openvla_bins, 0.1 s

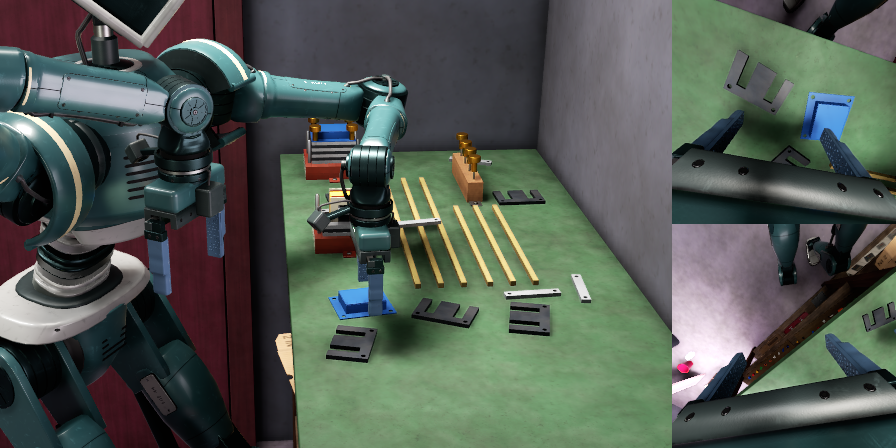R -183 51 1335, 0 92 39, 44 -35 83, 110. L 53 104 1677, 1 92 40, -12 -40 91, 106. Base. Camera 1623, 0 -92 -39

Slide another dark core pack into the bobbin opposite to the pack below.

128 128 128 128 128 128 255 129 138 118 128 141 134 247 128 128 128
